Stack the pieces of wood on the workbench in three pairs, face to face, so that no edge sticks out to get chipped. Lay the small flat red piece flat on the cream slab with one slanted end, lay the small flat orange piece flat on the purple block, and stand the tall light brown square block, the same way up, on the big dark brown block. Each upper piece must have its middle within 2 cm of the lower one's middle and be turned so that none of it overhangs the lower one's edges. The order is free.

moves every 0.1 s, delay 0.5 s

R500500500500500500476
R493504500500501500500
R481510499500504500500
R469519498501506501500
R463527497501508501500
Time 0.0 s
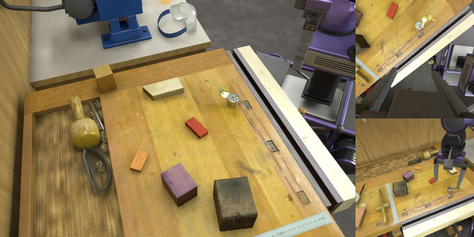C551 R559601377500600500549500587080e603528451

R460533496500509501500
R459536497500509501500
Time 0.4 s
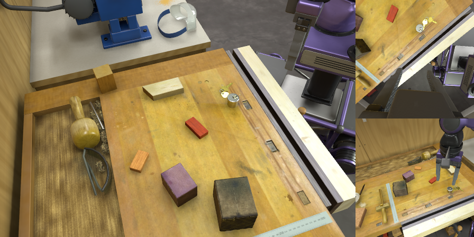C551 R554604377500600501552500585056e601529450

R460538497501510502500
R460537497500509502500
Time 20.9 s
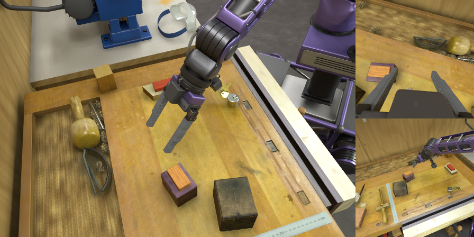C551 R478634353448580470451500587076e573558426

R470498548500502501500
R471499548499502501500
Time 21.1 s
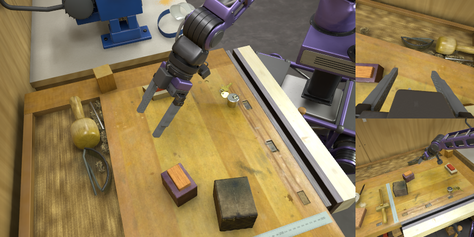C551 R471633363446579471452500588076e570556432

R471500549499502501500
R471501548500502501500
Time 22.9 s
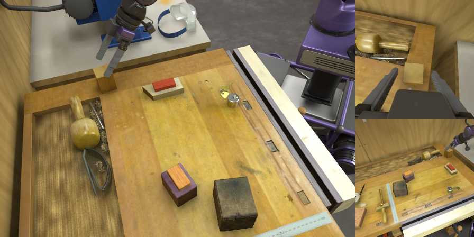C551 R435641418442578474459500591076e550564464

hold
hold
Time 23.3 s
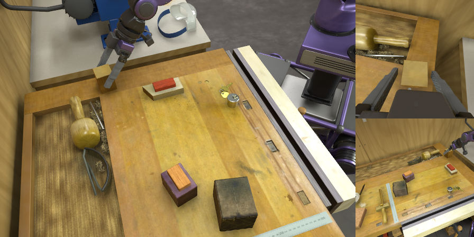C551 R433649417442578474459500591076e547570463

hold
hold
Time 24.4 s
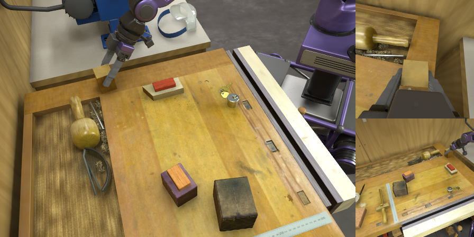C551 R433650417442578474459499591050e547571462

R532481461500485500500
R533484459500486500500
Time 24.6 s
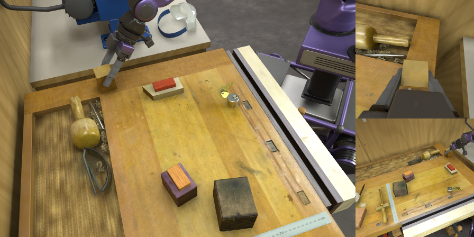C551 R434649417442578474458499591050e547570463

R534486458500486500500
R535488458500486499500
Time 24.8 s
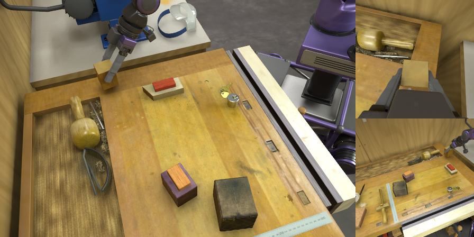C551 R437643413444578471454499589050e550566463

R534490459500486499500
R535491459500486500500
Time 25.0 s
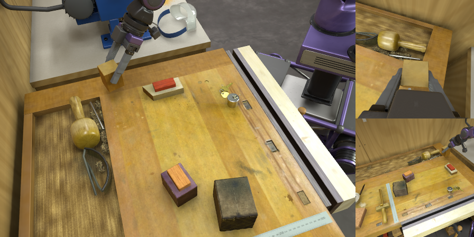C551 R444638406447577466445499584050e552562464

R535493459499485500500
R535493459499485500500
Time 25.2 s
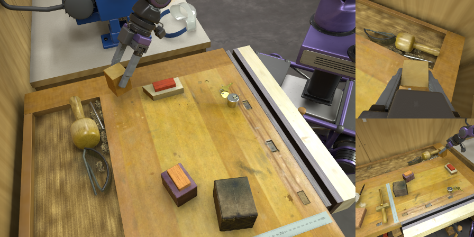C551 R451634397451578461437499578050e554559463

R534494459500486500500
R535494459500486500500
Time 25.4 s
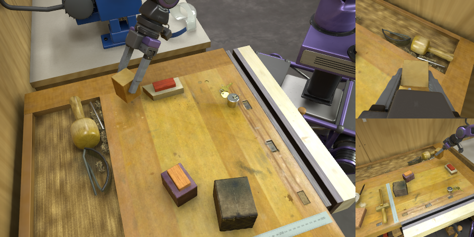C551 R458632388455578456429499571050e556557462

R535495459500486500500
R535496459500486500500
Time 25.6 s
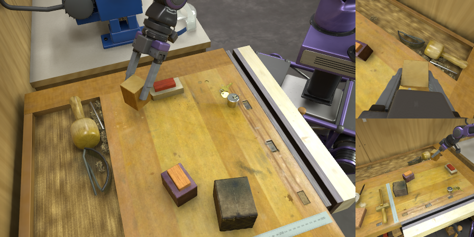C551 R466630379460578452422499563050e557555461

R536497459500486500500
R536497459499486500500
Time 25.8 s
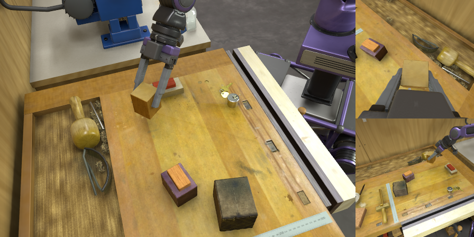C551 R473629370466578447416500553050e558555460

R535497460499486500500
R535498460500486500500
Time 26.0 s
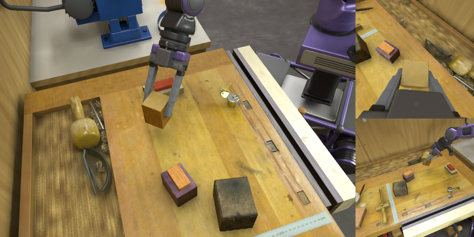C551 R481628361472578444410499544050e558556457

R535498460500486500500
R535499460500487500500
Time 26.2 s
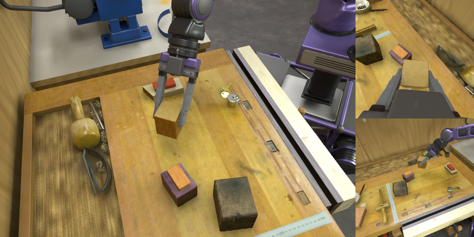C551 R489627352478578442406499535050e558557454

R533499463500487500500
R528499468500489500500
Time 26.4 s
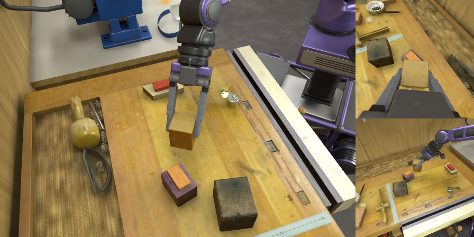C551 R496626343484578439403499524050e558558450

R521500476499492499500
R512500487499495499500
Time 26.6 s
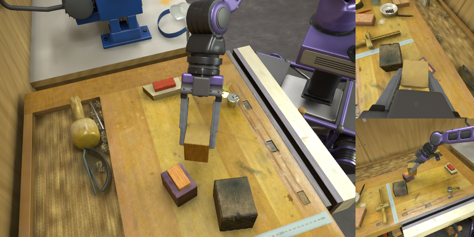C551 R504626335491578438401499514050e558561446

R504499496
hold
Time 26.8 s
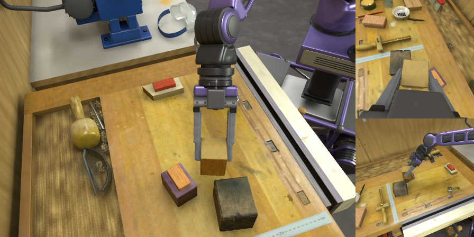C551 R512625326497578438400499504050e559564440

R500500500
R500501500
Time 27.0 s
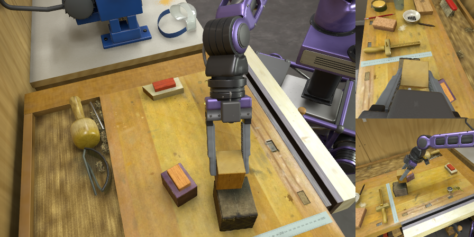C551 R518625319502578438400499495050e559568434

R499508498500500501500
R499515495
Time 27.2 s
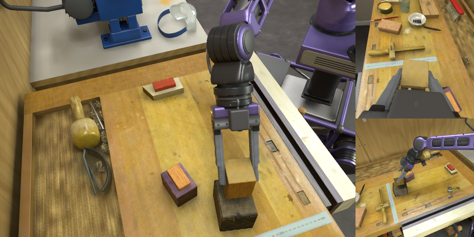C551 R521625315506578437400500491050e560570432

R499517495
R499513497
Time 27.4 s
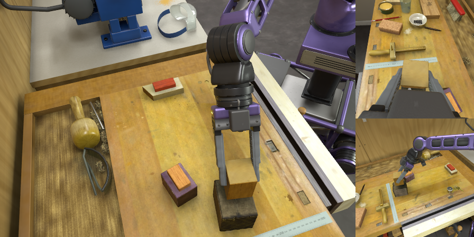C551 R521625315506578437400500490050e560570432

R500508499
R500504499501500500517
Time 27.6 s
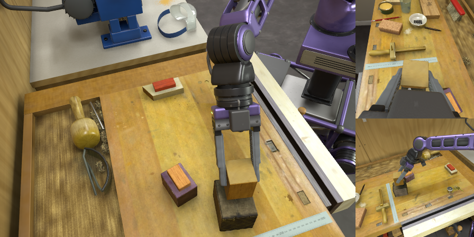C551 R521625315506578437400500491050e560570432

hold
R500502500500500500500
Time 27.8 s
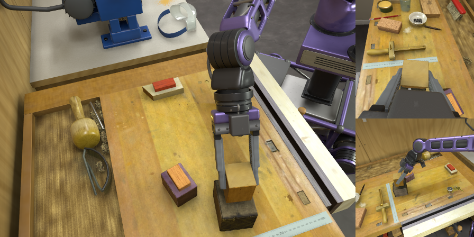C551 R521629314506578437400499490050e559572431

hold
hold
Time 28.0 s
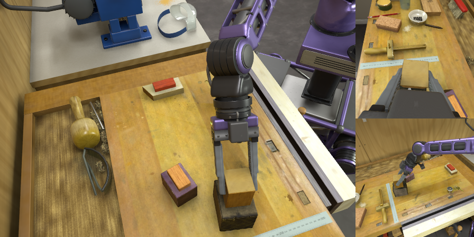C551 R521632313505578437400499490050e559573430

hold
R500485503500500500513
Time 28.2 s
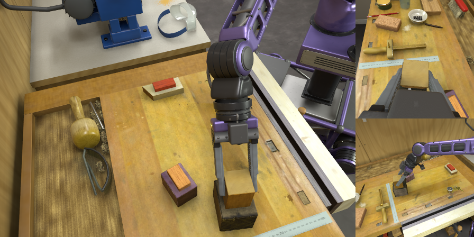C551 R521632313506578438400499490057e559574429

R499469506
R500456511
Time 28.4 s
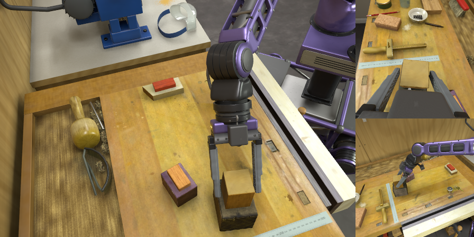C551 R521633313506578438400499490067e559574429

R502454514
R505458521
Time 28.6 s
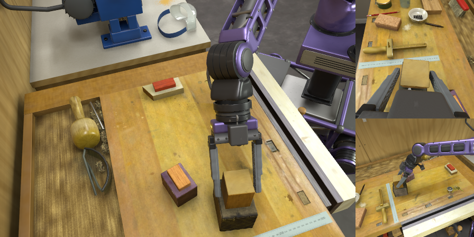C551 R521633313506578438400499490067e559574430

R506469524
R504483517
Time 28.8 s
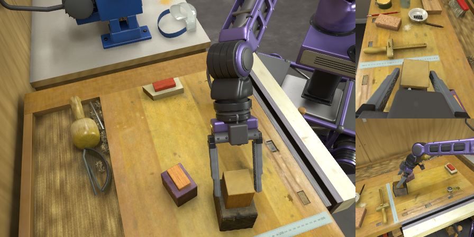C551 R521631314506578438400499490075e559573430

hold
hold
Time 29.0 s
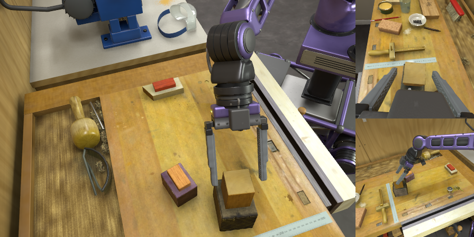C551 R521622316505578438400499490080e561569432

hold
hold
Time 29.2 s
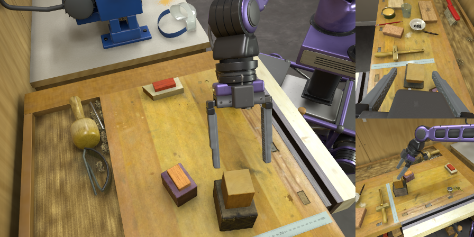C551 R522612320505578438400499491080e562563436

hold
hold
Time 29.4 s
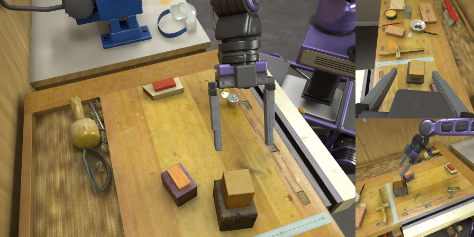C551 R523608324505578438400499491080e563559440

hold
hold
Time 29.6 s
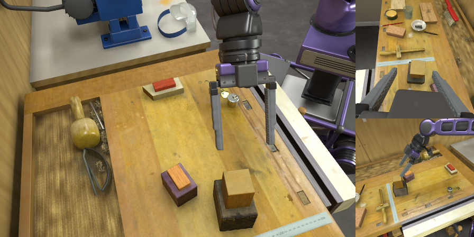C551 R523608324505578438400499491080e563559440

hold
hold
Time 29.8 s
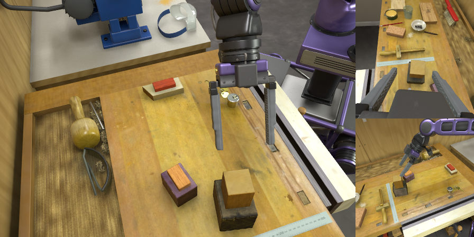C551 R523608324505578438400499491080e563559440

hold
hold
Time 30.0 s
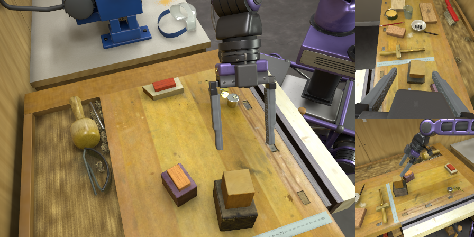C551 R523608324505578438400499491080e563559440

hold
hold
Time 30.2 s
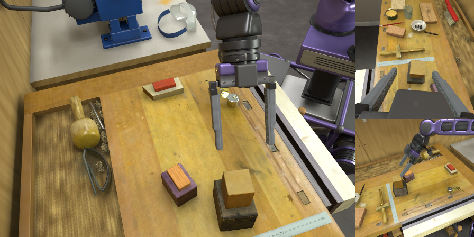C551 R523608324505578438400499491080e563559440

done
